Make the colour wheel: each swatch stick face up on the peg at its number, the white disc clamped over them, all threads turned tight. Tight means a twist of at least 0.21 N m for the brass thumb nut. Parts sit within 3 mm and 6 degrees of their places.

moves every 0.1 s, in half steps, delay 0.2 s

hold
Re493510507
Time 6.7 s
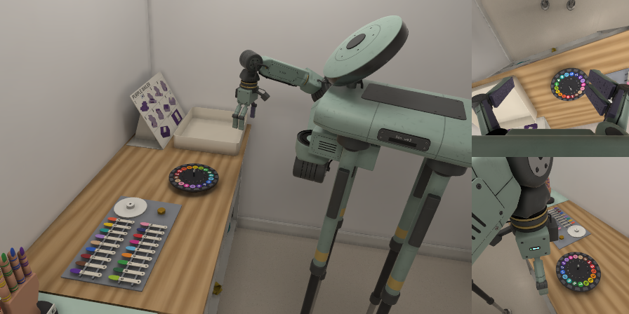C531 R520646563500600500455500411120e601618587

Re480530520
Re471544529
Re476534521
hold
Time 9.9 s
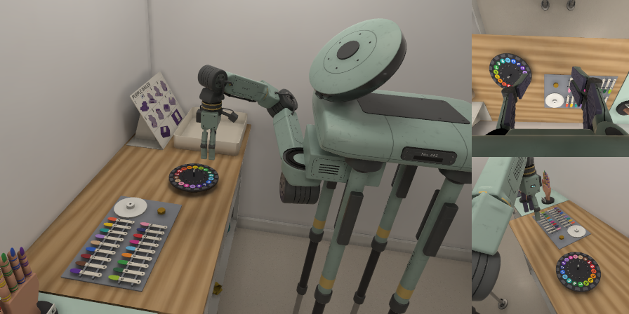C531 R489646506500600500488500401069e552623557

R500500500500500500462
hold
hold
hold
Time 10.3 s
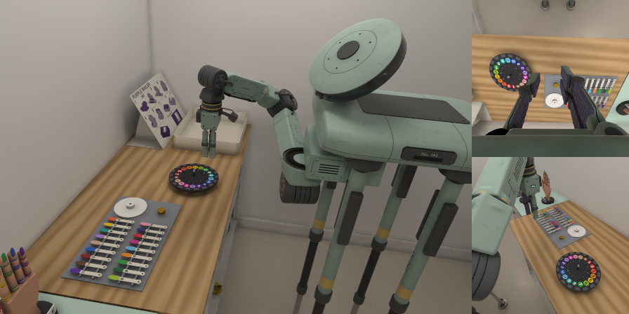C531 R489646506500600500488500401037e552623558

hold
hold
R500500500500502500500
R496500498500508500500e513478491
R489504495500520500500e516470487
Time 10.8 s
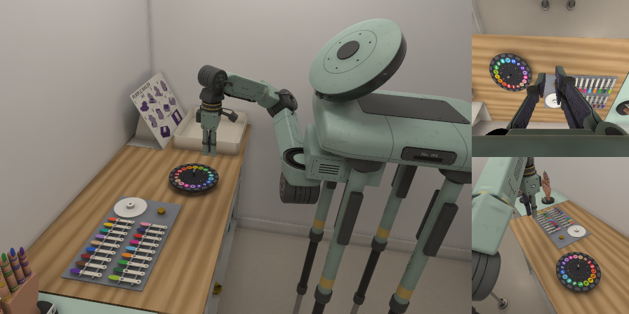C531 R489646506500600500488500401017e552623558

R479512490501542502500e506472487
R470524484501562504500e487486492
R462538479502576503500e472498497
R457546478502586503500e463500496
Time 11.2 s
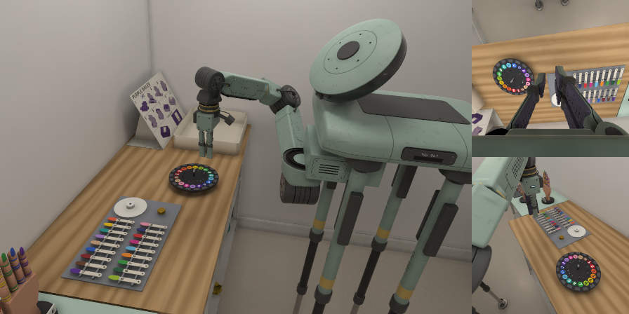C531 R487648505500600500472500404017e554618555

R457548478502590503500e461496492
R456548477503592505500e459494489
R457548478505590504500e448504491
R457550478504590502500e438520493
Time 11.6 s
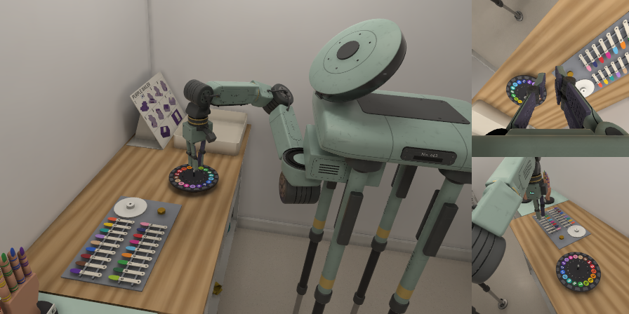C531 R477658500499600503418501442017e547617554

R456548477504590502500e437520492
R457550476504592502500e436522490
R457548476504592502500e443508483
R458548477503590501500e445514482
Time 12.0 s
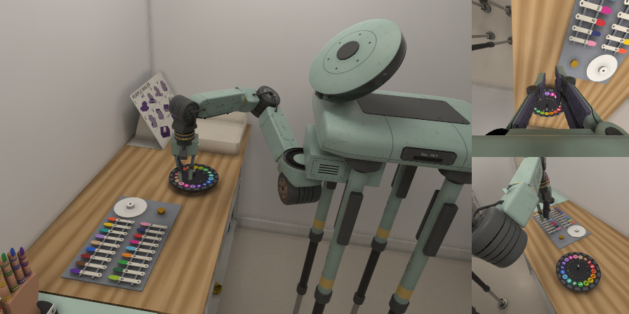C531 R468668495501600507400501503017e535619552

R457548478503588501500e446516481
R458548477503588498500e450510478
R458548477503592498500e446524481
R457548476503592498500e450528483
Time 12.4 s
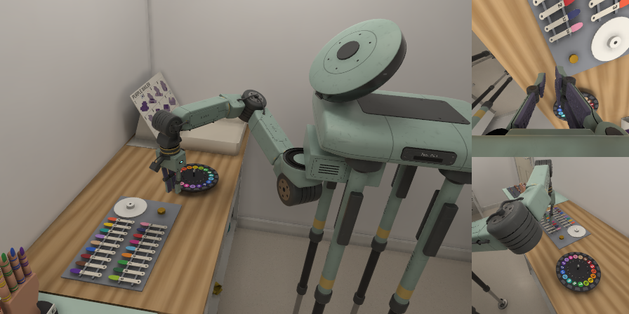C531 R459678490506600507422500562017e522623548

R457550476502590499500e456522481
R458548477502586499500
R465548480502576499500
R471548486499560498500
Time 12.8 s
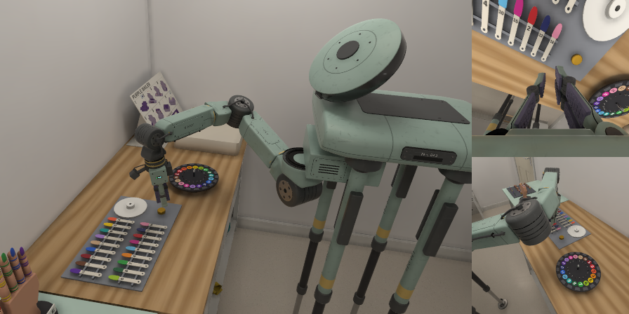C531 R450688485512599503475500597017e512627543

R482546491500538500500
R492542496500520500500
R498528497
R498516501
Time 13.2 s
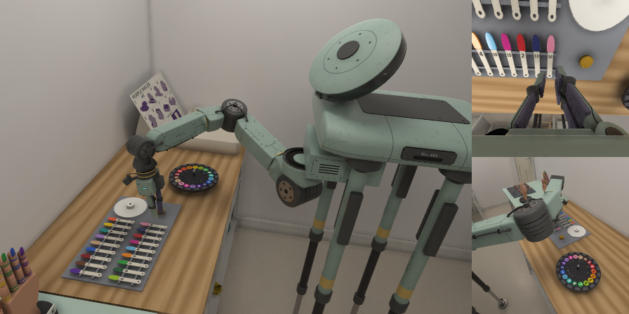C531 R445698482514599499512500599017e506630540

hold
R500502500
hold
hold
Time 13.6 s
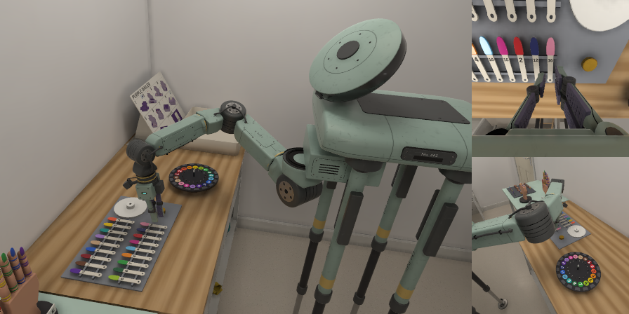C531 R445701482514599498514500599017e506631541

R503508501500502500500
R504518499
R503528501500502500500
R502530499
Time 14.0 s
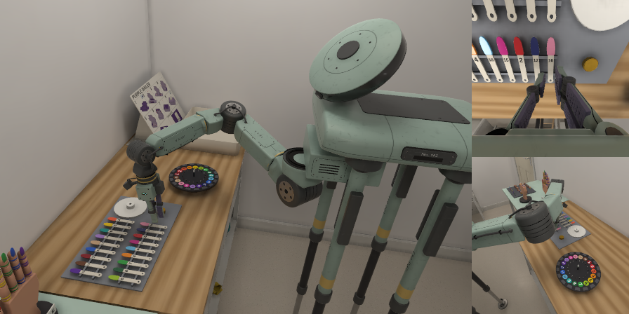C531 R445702482514599498515500599017e506631541

R500528500
R500524500
R500520500
R500514500
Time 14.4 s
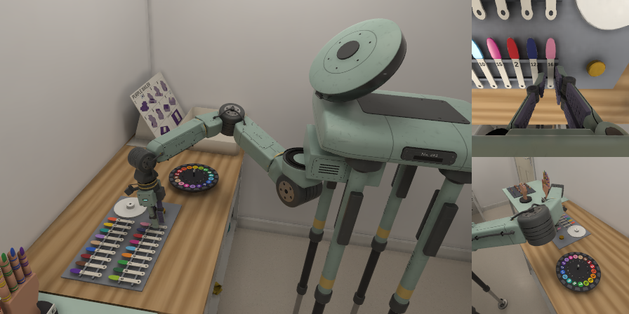C531 R445708482514599498515500599017e505634541

hold
R500504500
hold
hold
R500504500500500500492
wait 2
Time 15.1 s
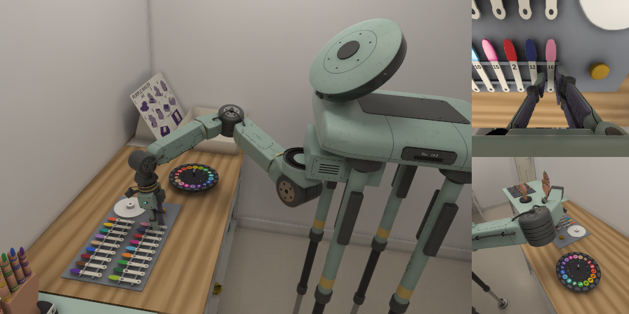C531 R446710482514599498515500599017e504635541

hold
hold
hold
hold
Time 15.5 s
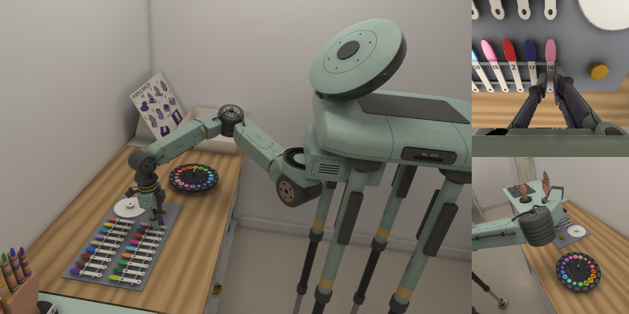C531 R445710482514599499515499599012e504635541

hold
R500492500
R501480502
R503458512498494501500
R506440527499486503500
R510434558499472503500
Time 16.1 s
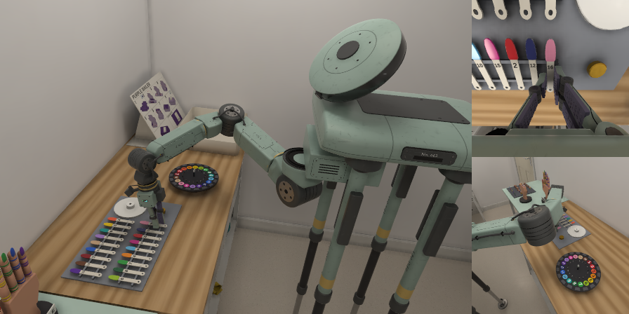C531 R446708482514599498515499599012e505634541

R517440587499458503500
R523458614501444504500
R526478627499438506500
R525492632499434506500
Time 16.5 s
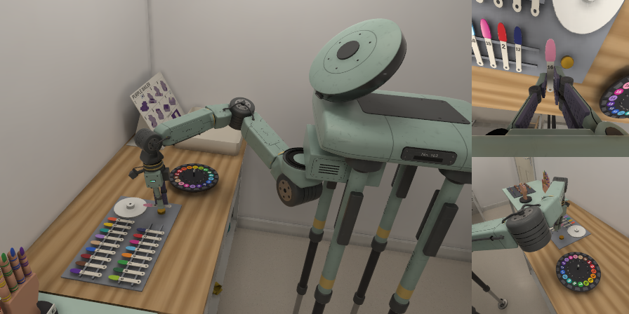C531 R448695496512599501491500600012e513630546

R526498634498434504500
R526500629498434504500
R525502625498438504500
R521504601499448503500
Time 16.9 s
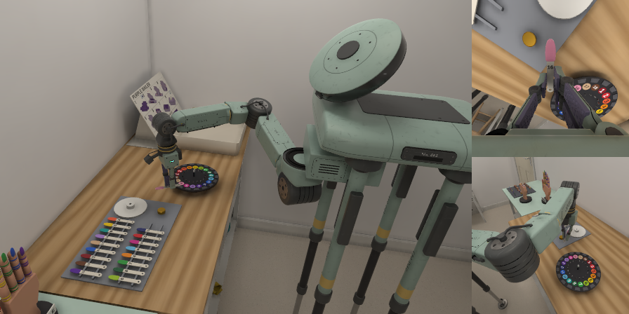C531 R453693523506600503448501585012e530633556

R515508574499462503500
R508518541501478502500
R502526518500490500500
R501530504
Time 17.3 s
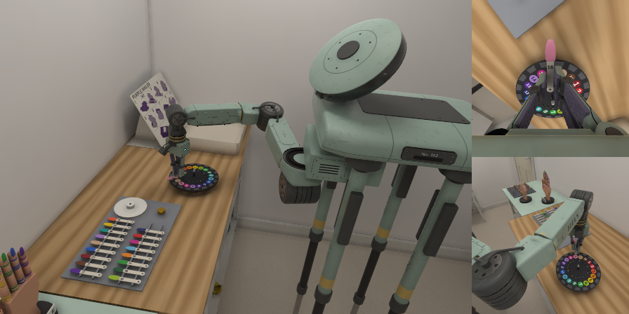C531 R457694542503600503423500564012e543638561

R500528500
R500520500
R499510498
R499504498
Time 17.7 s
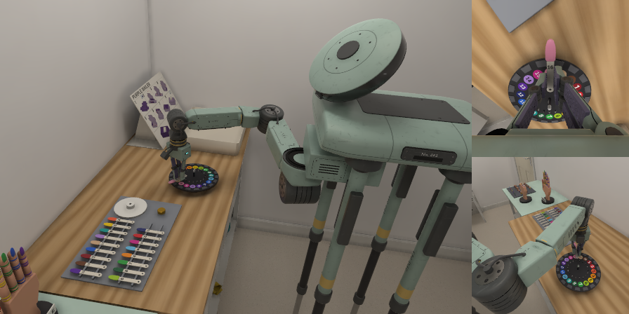C531 R458700544503600503421500562012e544641562

R500502500
hold
hold
R503506501
R504510499
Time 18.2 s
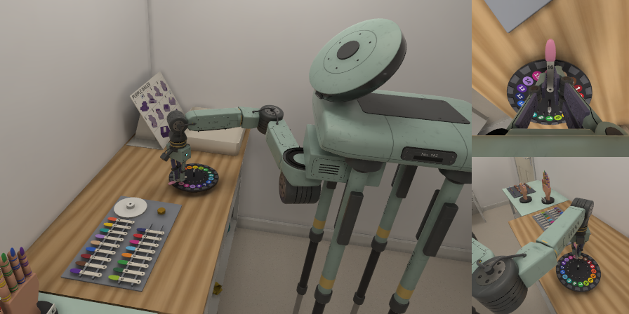C531 R458701544503600503421500562012e544641562

R503512501
R501508502
R500506500
hold
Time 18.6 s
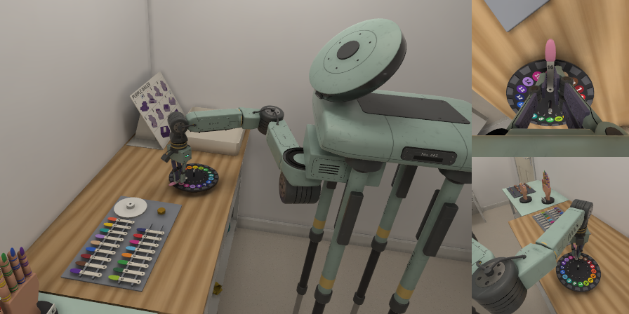C531 R458703544503600503421500562012e544642562

hold
hold
R500504500
R500506500
R500508500
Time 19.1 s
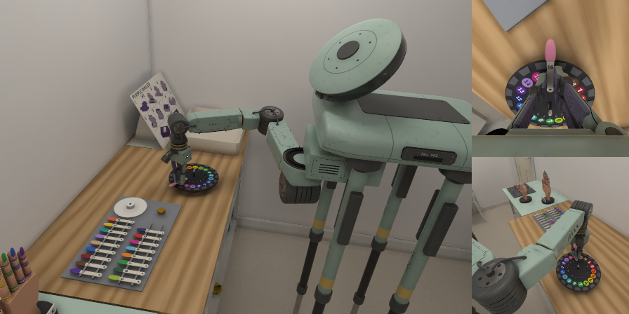C531 R458703544503600503421500562012e544642562

R500508500
hold
hold
hold
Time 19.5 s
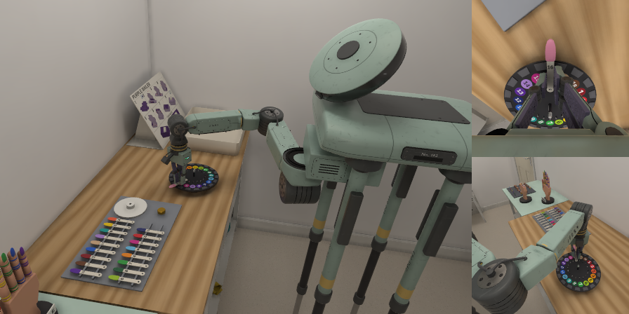C531 R458705544503600503421500562012e544643562

R500500500500500500505
hold
hold
hold
hold
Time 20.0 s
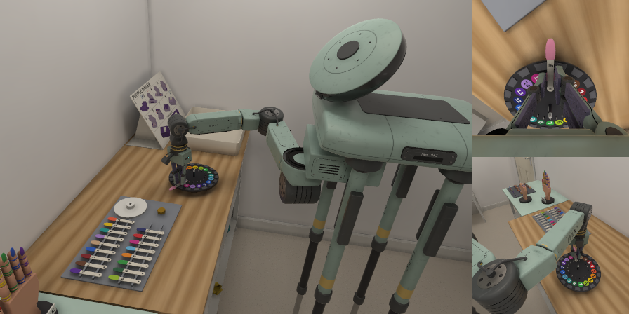C531 R458705544503600503421500562017e544643562

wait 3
R501502502
hold
hold
R500494500
R499484498
R497466488500506500500
R494456470502514499500
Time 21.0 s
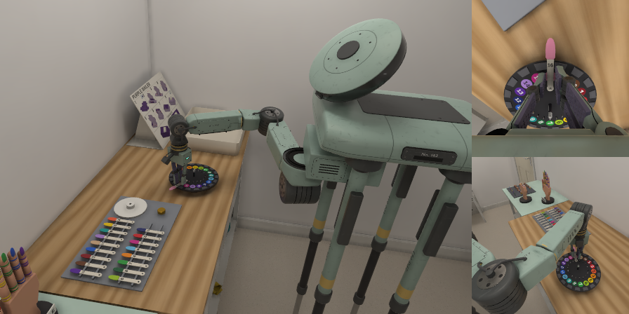C531 R458705544503600503421500562017e545643562

R488454438503526498500
R480462408503540498500
R475476382502552496500
R472490365502558496500
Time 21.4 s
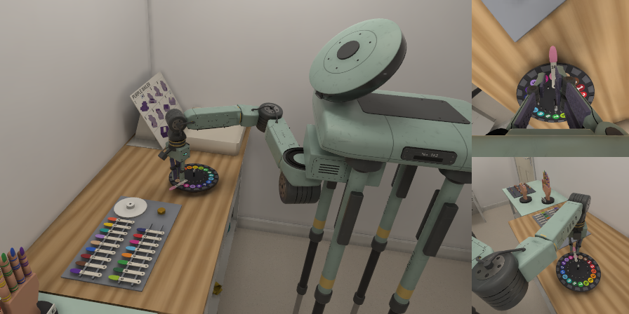C531 R457698540503600504426500567017e541638561

R472498360501560494500
R471502356501564494500
R470504361501564494500
R471512363499562496500
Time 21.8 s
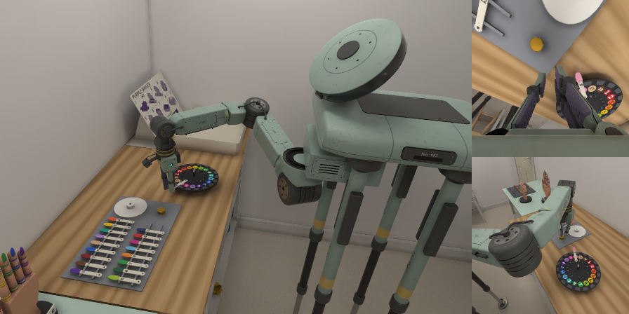C531 R452693511508600504460500592017e525631553

R475530380499554496500
R481546402498544497500
R488552438499528498500
R492550467500516500500
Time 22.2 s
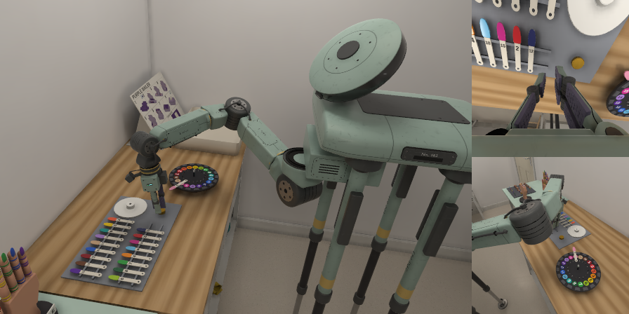C531 R446696483513599500501499600017e507629541

R496536491
R499524498498502501500e496520505
hold
hold
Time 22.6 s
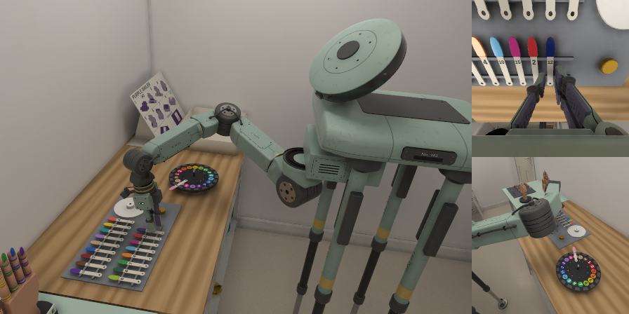C531 R444706475514599499515499599017e501632537

hold
hold
R502510499
R502518499500498500500
R502520499
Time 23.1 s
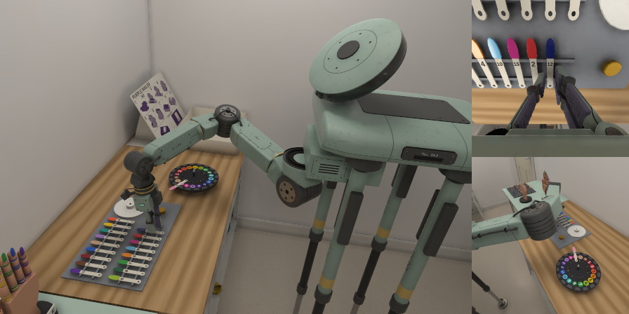C531 R444707475514599498515500599017e501634538

R500512500
R500506500
hold
hold
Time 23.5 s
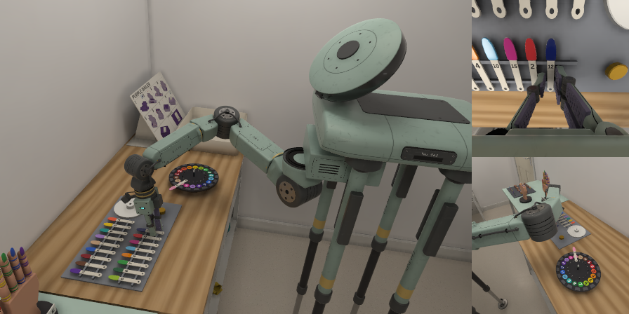C531 R445710474514599498514500599017e500636538

R498504501500500500493
hold
hold
hold
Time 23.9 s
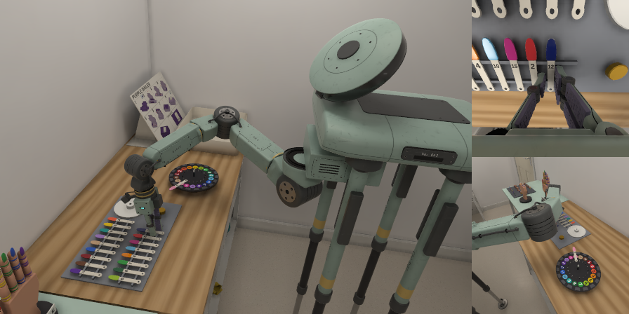C531 R445710474514599498514500599016e500636538

hold
R500502500500500500497
hold
hold
R500492500
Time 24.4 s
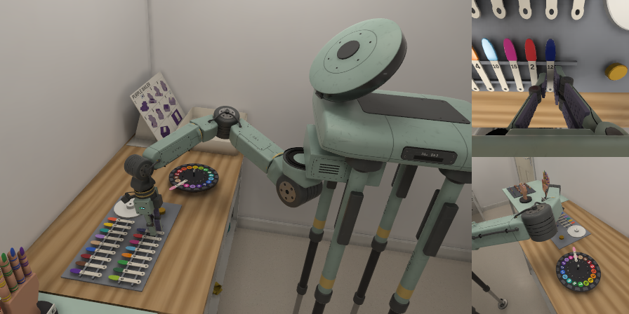C531 R444710475514599498514500599012e500636538

R501480502
R504458509500492500500
R511440519500480500500
R524434539499460503500
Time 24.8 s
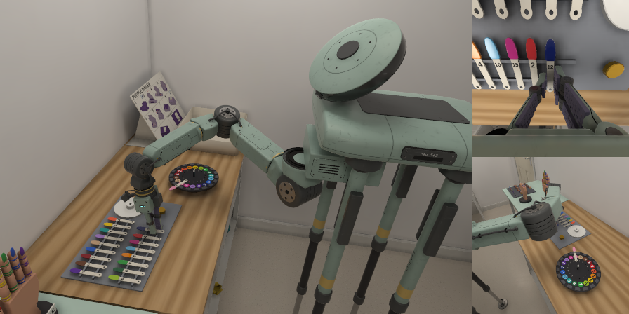C531 R445708475514599498514500599011e501635538

R533440560499440503500
R543458579499422503500
R548478586499414503500
R551494591499410503500
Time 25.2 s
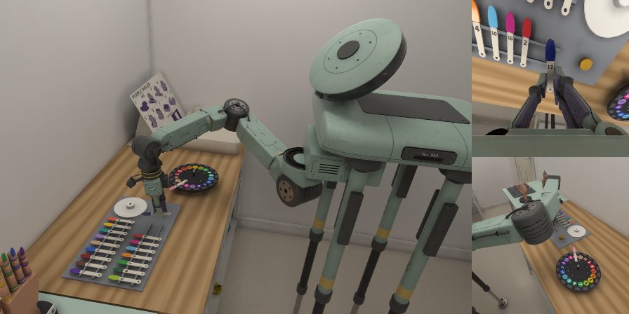C531 R449696482512599501488500599011e508630542

R549498592498408501500
R549500592498406501500
R550500589498408501500
R549500588498410501500
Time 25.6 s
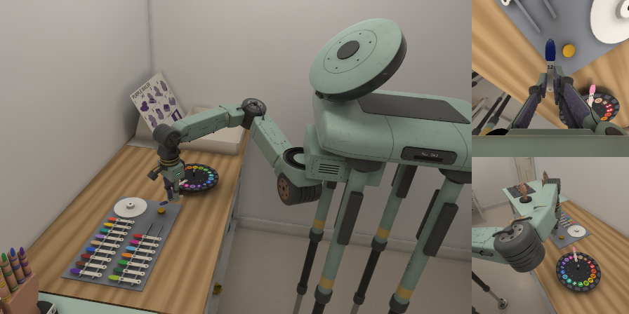C531 R460693503506600507426500567011e525632553

R550502589497408499500
R550502589497408499500
R549500588497410499500
R549500588499408498500
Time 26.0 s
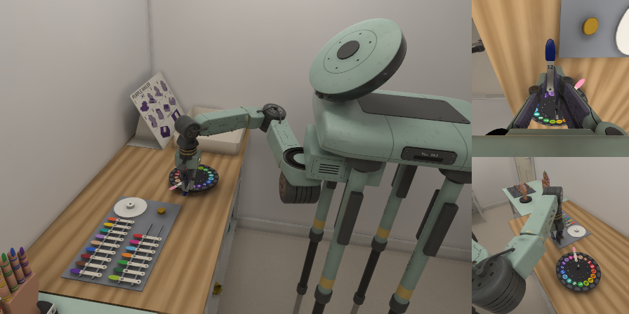C531 R470693521500600507400499509011e545640562

R544502581498416497500e580510502
R538504568498428497500e565500497
R530508552499446498500e548504497
R517522529500468500500
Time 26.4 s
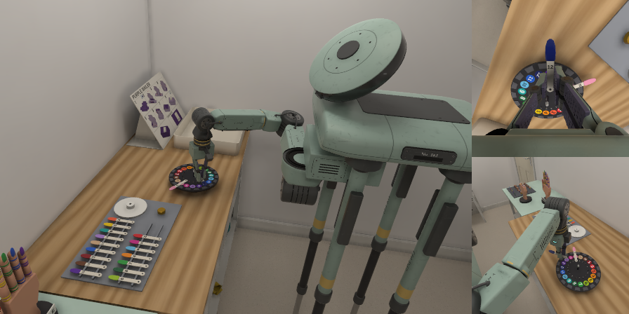C531 R479694539497600504413500450011e564646565

R507532514502486499500
R502538503
R500536500
R499526498500500500500
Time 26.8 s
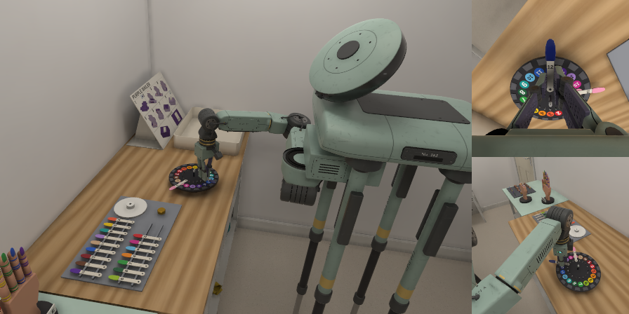C531 R483698545497600503425500433011e572649564

R500514500
R500506500
hold
hold
